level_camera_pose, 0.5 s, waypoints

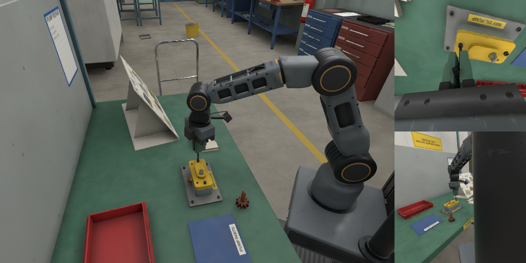R 3 509 612, -2 100 1, 57 1 -82, 4. Base. Camera 633, 0 59 81, 100 1 0
R501627403498600501557501418004 B500500500

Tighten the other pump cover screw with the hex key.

R501626403499600501527501404000
